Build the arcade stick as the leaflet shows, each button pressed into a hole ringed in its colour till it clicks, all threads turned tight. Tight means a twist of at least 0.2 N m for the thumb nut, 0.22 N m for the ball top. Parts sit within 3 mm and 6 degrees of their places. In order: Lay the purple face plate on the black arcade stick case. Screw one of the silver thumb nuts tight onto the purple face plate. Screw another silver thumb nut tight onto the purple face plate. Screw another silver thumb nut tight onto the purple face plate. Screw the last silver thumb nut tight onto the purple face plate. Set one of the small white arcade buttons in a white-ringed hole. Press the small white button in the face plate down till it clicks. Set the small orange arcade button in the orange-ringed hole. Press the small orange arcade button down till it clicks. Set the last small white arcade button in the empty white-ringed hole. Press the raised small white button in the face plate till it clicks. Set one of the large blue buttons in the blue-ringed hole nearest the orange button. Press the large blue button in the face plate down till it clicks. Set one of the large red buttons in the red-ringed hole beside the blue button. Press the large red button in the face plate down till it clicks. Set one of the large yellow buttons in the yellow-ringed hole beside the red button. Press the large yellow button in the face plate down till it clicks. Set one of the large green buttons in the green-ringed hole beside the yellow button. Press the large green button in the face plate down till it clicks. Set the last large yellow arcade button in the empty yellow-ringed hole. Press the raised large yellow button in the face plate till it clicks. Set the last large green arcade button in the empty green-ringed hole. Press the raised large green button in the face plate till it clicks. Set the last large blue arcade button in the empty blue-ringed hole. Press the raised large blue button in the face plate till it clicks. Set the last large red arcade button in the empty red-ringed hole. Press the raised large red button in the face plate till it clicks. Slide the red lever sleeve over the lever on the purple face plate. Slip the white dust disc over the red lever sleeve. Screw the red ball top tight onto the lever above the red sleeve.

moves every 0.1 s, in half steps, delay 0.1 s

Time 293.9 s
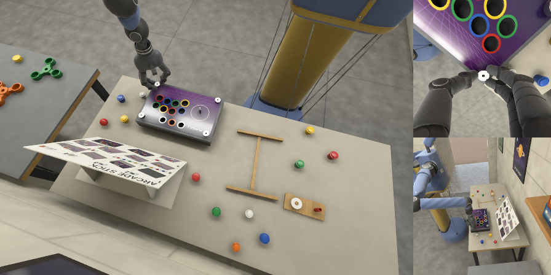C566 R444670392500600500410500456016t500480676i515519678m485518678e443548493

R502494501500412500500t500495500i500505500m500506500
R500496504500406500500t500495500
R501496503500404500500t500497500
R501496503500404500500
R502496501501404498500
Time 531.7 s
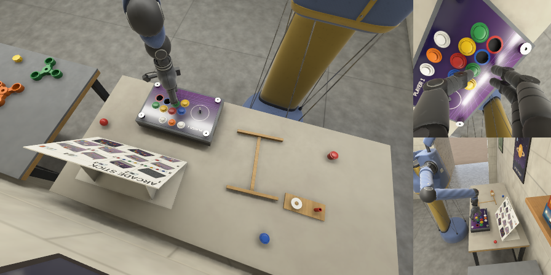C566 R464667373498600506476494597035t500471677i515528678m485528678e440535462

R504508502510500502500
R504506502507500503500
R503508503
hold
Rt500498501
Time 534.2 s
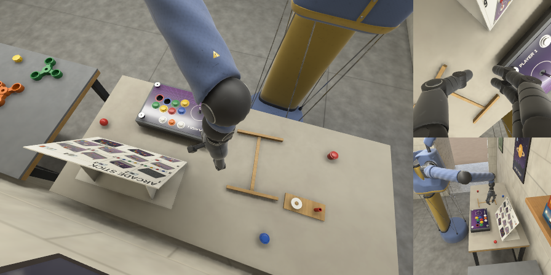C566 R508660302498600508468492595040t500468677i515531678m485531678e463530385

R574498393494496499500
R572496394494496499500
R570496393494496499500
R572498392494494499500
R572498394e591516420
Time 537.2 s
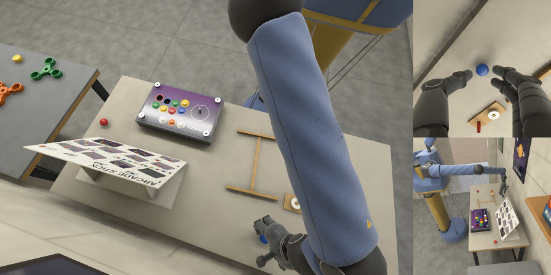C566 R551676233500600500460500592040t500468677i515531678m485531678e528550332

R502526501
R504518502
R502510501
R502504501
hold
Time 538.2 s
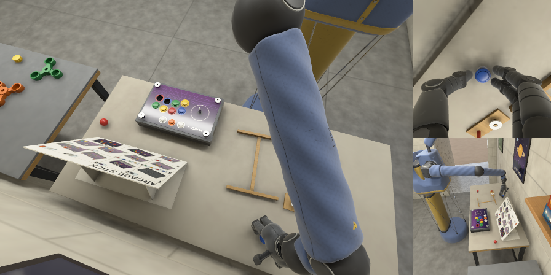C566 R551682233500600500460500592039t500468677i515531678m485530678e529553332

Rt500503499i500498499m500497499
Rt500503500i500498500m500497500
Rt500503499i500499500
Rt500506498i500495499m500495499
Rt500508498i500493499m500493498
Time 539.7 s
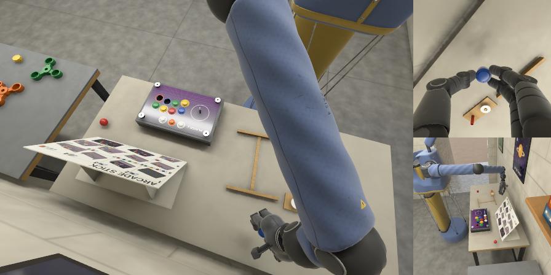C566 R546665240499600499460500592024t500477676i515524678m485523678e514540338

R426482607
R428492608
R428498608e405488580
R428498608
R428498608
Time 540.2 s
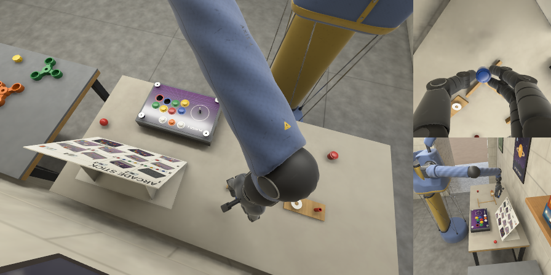C566 R525661270499600499460501592024t500477676i515524678m485523678e480532364

R427500610
R428498608
R427498610e427494599
R428498606e434492600
R428498606e439494602
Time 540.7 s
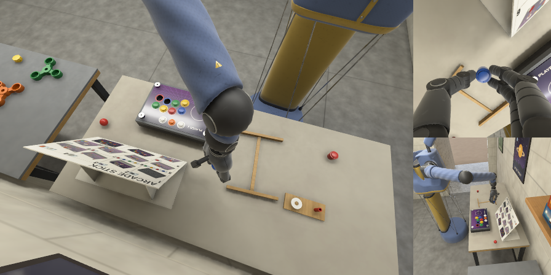C566 R508661295500600499460500592024t500477676i515524678m485523678e464531385

R430498607e445500604
R430498609e446502612
R428494606e450500616
R428496608e457502616
R428500608e462506619
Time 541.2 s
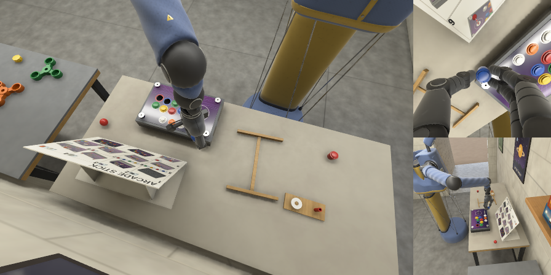C566 R486661326500600499460501592024t500477676i515524678m485523678e447530420

R428496606e468504620
R428498606e474508622
R431498605e480510618
R435498596500498500500e487512612
R445500585e492510595
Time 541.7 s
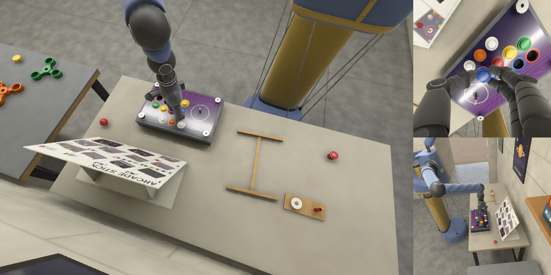C566 R467661354500600500460500592024t500477676i515524678m485523678e440531453

R454504569
R465504554
R477510538
R488510523
R495510511
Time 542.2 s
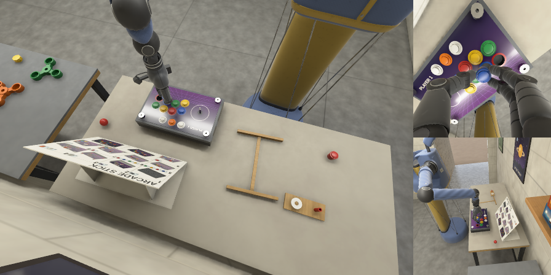C566 R457663368500600499459501591024t500477676i515524678m485523678e440534466

R501506503
hold
R504498502
hold
hold
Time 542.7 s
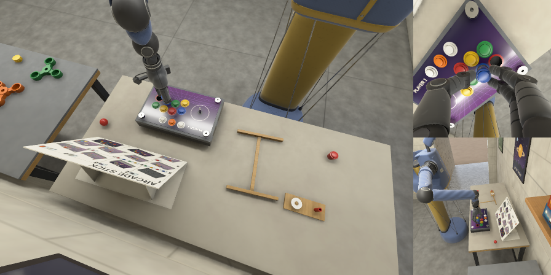C566 R456665370500600500459500591024t500477676i515524678m485523678e440534467

hold
hold
hold
R505496498
hold
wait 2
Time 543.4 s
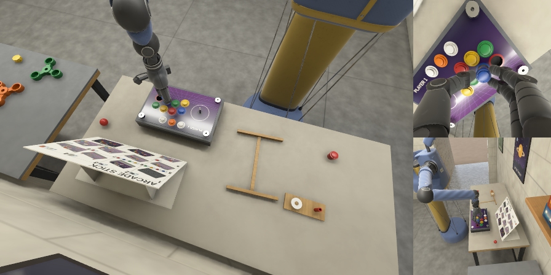C566 R456665369500600500459500591024t500477676i515524678m485523678e440534467

R502500501
R504504500
R504504500
R504502502
R502500501
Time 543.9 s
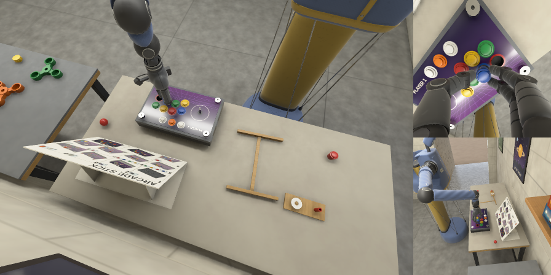C566 R456667369500600500459500591024t500477676i515524678m485523678e440535466

hold
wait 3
R501498503
R500502504
R501504503
R504506502
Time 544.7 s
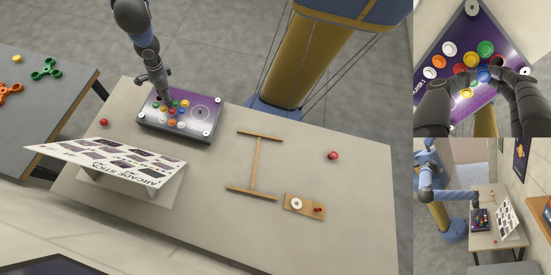C566 R456668369500600500459500591024t500477676i515524678m485523678e440535466

R504504502
R504504502
R502506501
hold
R504500502e501510498
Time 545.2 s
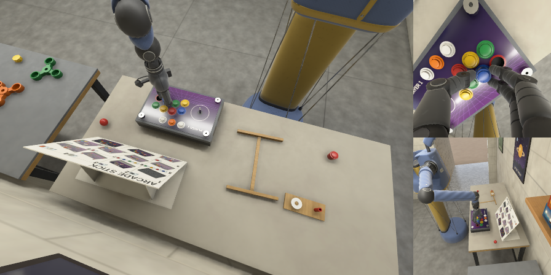C566 R456670369500600500459500591024t500477677i515524678m485523678e440536466

Re500510504
hold
hold
hold
Rt500504499i500497499m500497499
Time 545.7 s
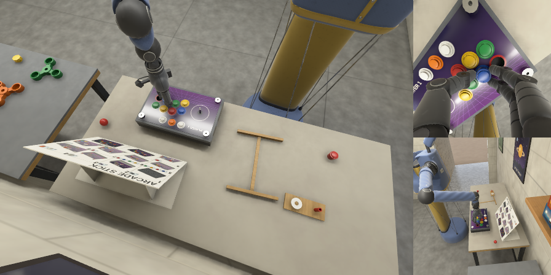C566 R456670370500600500459500591024t500477677i515524678m485523678e440537466

Rt500499500i500499500m500499500
Rt500499500i500501500m500502500
Rt500498500i500503500m500503500
Rt500497500i500504500m500504500
hold
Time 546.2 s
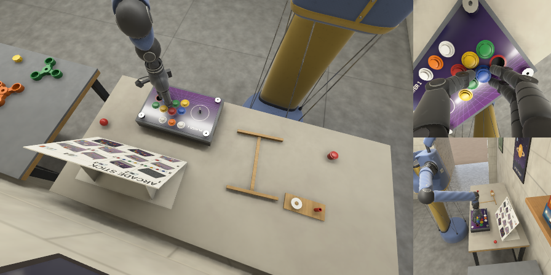C566 R456670370500600500459500591030t500473677i515526678m485526678e440537466

Rt500497500
Rm500501500
R502494501
R502490501
R500484504502500501500
R496480514504500502500
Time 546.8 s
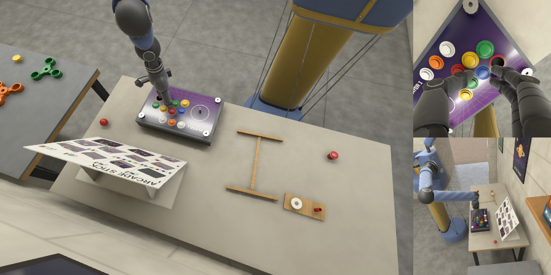C566 R456669370500600500459500591035t500471677i515528678m485528678e440537467

R492482523507500503500
R490488528509500504500
R491498525511500505500
R494504517513500506500
R499508508513500506500
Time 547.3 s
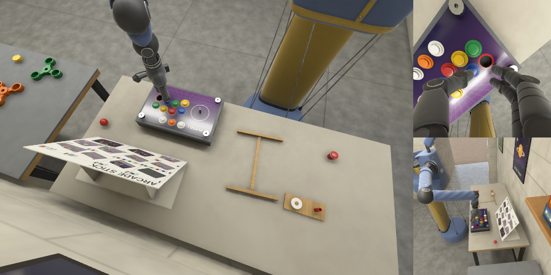C566 R453667376496600508459491591035t500471677i515528678m485528678e440536465

R503508503509500504500
R504508502507500503500
hold
R500508504
Rt500498501
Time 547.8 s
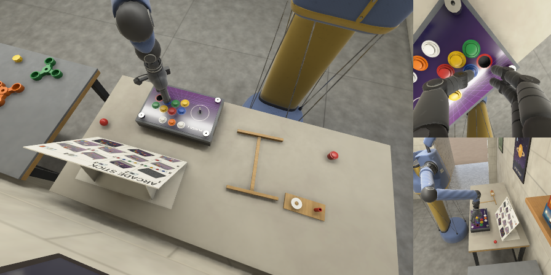C566 R453668375495599512459487590034t500472676i515528678m485528678e440535461

hold
hold
R502496505t500495501i500502500m500503500
R503482503t500494501
R513458499502500501500t500495501i500502500
R530436492500498500500t500499500
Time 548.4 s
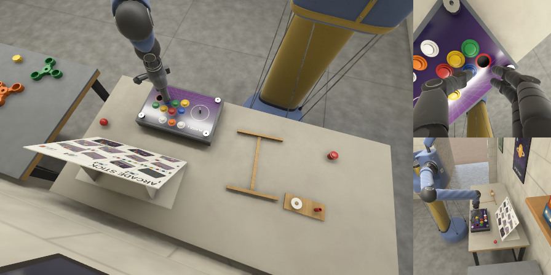C566 R453666376495599512459486590040t500467677i515530678m485530678e440534462

R564436480500494500500t500501500e502474477
R593448467500494500500t500502500e502474451
R613468458500492500500e505480430
R622484454500492500500e507490416
R623492454498490499500e510494410
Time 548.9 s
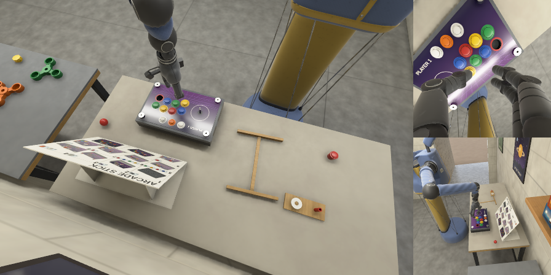C566 R474654368494599511455487588040t500468677i515530678m485531678e441529448

R625494455499488497500e515490402
R626498458499488497500e518496401
R627498456497488497500e527500396
R628496454497488497500e529498395
R625498455497486497500e537502392
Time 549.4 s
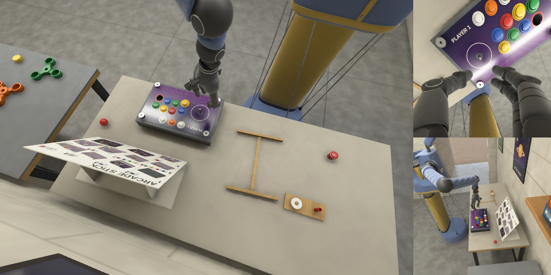C566 R506653356493599509446489583040t500468677i515530678m485531678e447526419

R625498455497486497500e542502392
R625498455497486497500e548506392
R628498454497484497500e556506389
R627498456497484497500e561510394
R627496456497484497500e566510396
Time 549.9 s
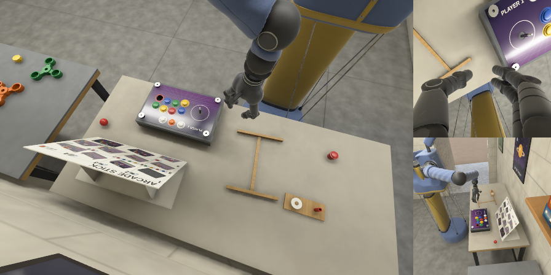C566 R539653344494600506435491575040t500468677i515530678m485531678e462527387

R624498457497486497500e571506400
R623496454497486497500
R625498455497484497500
R625498455497484497500
R627498456497486497500e588508417
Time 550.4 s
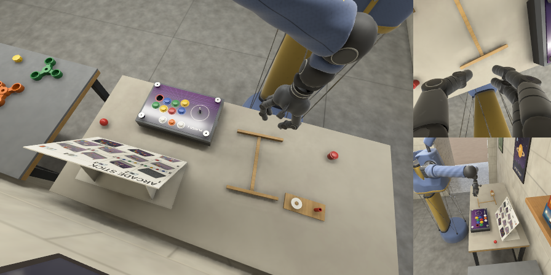C566 R571653331495600504425494565040t500468677i515530678m485531678e485528360

R625498455497486497500e592506423
R628498454497486497500e596512427
R625498455497486497500e597514434
R623498454497488497500e595510439
R624508457497488497500e602520443
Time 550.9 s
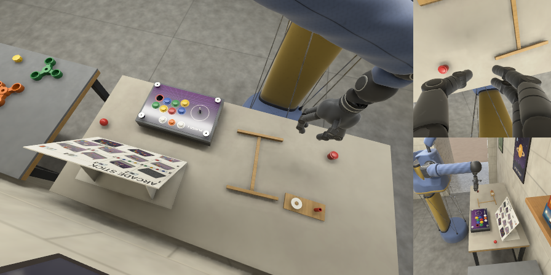C566 R604653319497600502417497555040t500468677i515530678m485531678e512530340

R619522459497488497500e604518448
R606542464497490497500e601502455
R582554469497492497500e590502466
R552564482496492498500e555532479
R527560493497492497500e524548491
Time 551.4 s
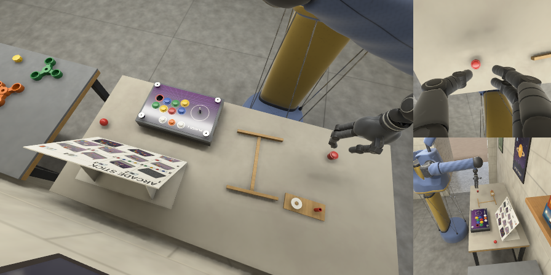C566 R630663309499600501412498548040t500468677i515530678m485531678e537533329

R510550498499494497500
R502534501499496497500
R499520502498498499500
R501512503
hold
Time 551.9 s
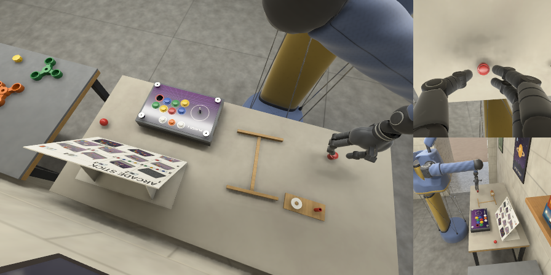C566 R632674308500600500410500544040t500468677i515530678m485531678e538540328

hold
hold
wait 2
R501500503
hold
hold
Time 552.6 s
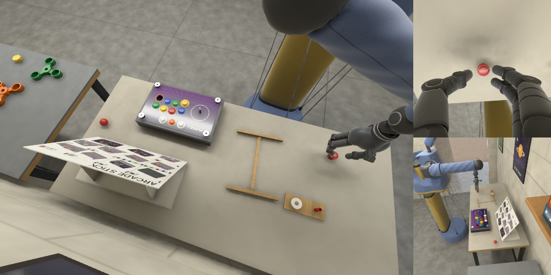C566 R632674309500600500410500544040t500468677i515530678m485531678e538540328

R502498501
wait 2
R501506503
R503516503
R503526503
R503532503
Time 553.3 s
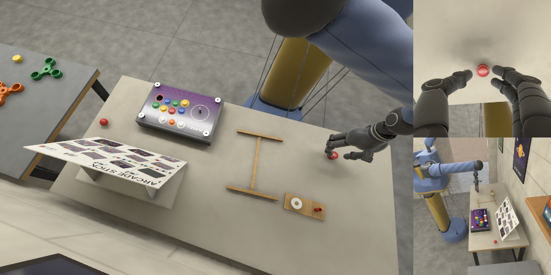C566 R632677309500600500410500544040t500468677i515530678m485531678e538542328

R502528501
R502520501
R502510501
R504506502
hold
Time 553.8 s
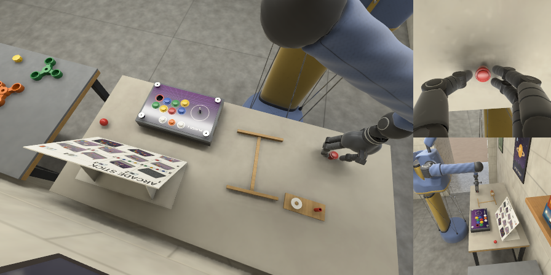C566 R632682309500600500410500544040t500468677i515530678m485531678e539546328

hold
hold
Rt500509500i500491500m500491500
Rt500503499i500498499m500498499
Rt500506498i500496499m500496499
Rt500506500i500495500m500495500
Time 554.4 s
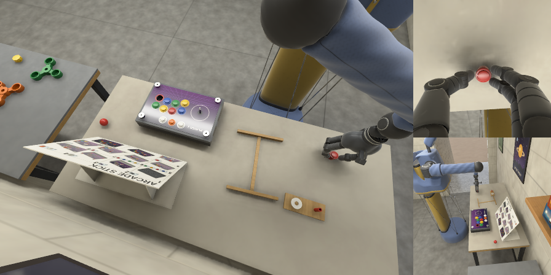C566 R632683309500600500410500544031t500473677i515526678m485526678e539546328

Rt500504501i500496501m500496501
Rt500498500i500501500m500496500
Rt500502499i500498499m500499499
Rt500506498i500496499m500498499
Rt500507498i500495499m500498499
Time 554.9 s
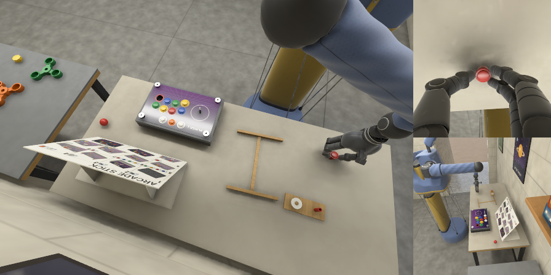C566 R632683309500600500410500544026t500475676i515524678m485523678e539546328

Rm500497499
R501492503
R501482503500502500500m500496499
R499462502500504500500
R497438503500506500500
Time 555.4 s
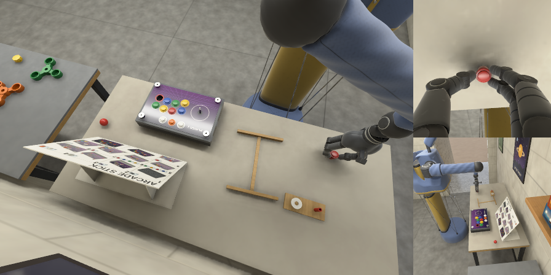C566 R632680309500600500411500545025t500477676i515524678m485523678e538544328

R485414504500506500500
R469396510500506500500t500506499i500495499
R445400521500508500500t500507498i500494498
R419414529502508501500m500495499e418432540
R400442537502510501500i500493498
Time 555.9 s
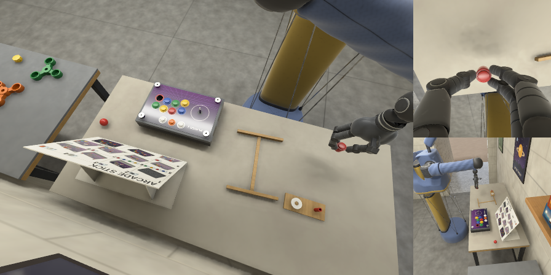C566 R623658312501600499414501550024t500477676i515524678m485523678e524527334

R386466539502510501500i500494498
R382486544502512501500m500495498
R379494545502512501500
R381498545502512501500e393494577
R379500545501512503500e394492584
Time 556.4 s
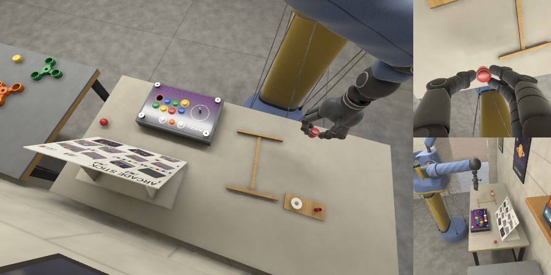C566 R593651323501600499419501559024t500477676i515524678m485523678e494523353

R380498543501512503500e398494590
R382498544502512501500e399500599
R382498544502514501500e406498603
R379498545502514501500e412502609
R379498545501514503500e413502617
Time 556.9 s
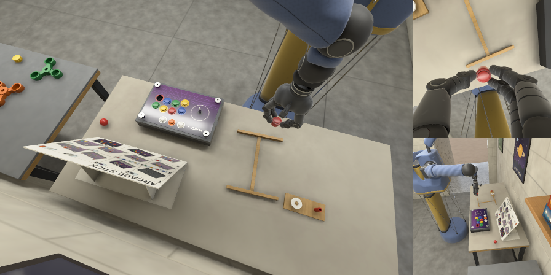C566 R560651334501600500426501568024t500477676i515524678m485523678e469521379

R382498544499514502500e423504619
R382498544502514501500e427504625
R382496544502512501500e435506626
R382498544501514503500e440508629
R380496543499514502500e452508627
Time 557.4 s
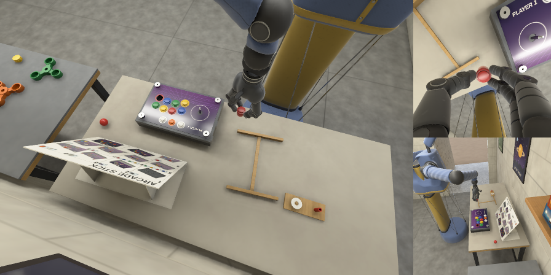C566 R528651346501600500435501576024t500477676i515524678m485523678e451522412

R382498544499514502500e459512626
R380498543502512501500e463514626
R382498544502512501500e474516618
R383496542501512503500e477516615
R382496544499512502500e484518613
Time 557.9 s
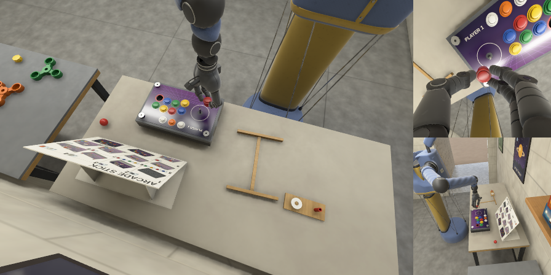C566 R496652357501600500445500583024t500477676i515524678m485523678e442526445

R380496543499512502500e489516607
R382500544501510503500e493520593
R381502541501510503500e497520580
R389512538501508503500e499522565
R401522535501508503500e500522555
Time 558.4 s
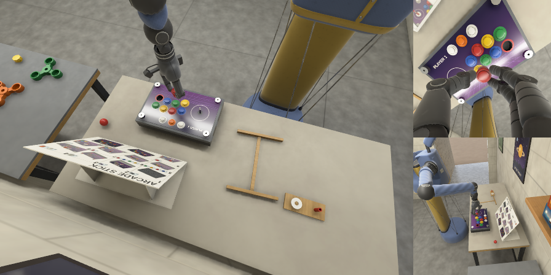C566 R466652367501600500452501588024t500477676i515524678m485523678e440529465

R422532528501508503500e500520535
R447540520499508502500e501516513
R471542511e500516500
R489534506498504504500e500518496
R499524502e499520497
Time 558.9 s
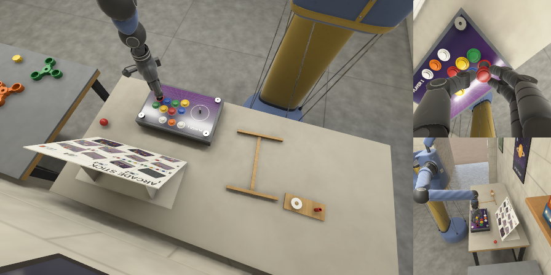C566 R447661374501600500458500591024t500477676i515524678m485523678e441533473

R502512501499502502500e499520502
R503506503
hold
hold
hold
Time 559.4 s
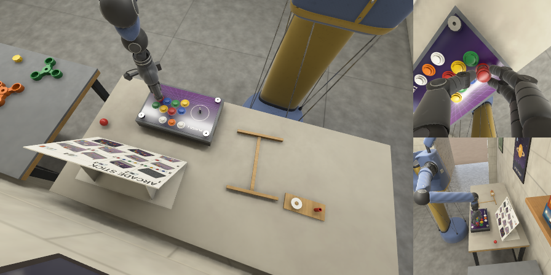C566 R447665374500600500460500591024t500477676i515524678m485523678e440537474

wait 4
R504496500
hold
hold
hold
R504500502
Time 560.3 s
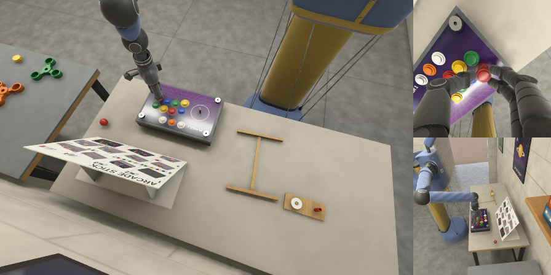C566 R447665374500600500460500591024t500477676i515524678m485523678e440537474

R505502502
R504504502
R504502500
hold
hold
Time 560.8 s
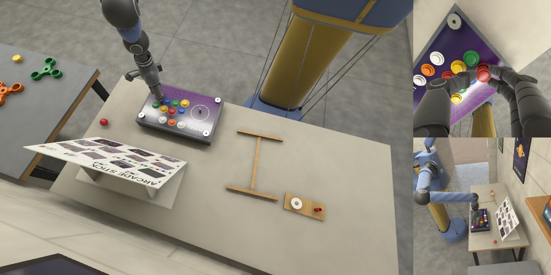C566 R447667374500600500460500591024t500477676i515524678m485523678e440537473

hold
R502498501
R501502503
R501504503
R504504502
R504504500
R504504500
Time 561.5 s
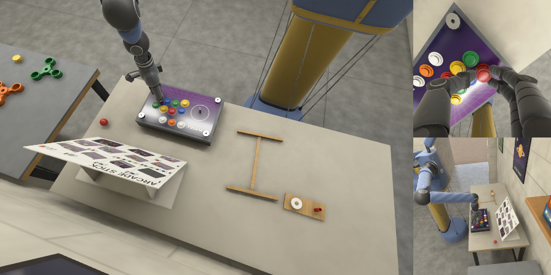C566 R447668374500600500460500591024t500477676i515524678m485523678e440537473

R502504501
R504506502
R504504502
hold
hold
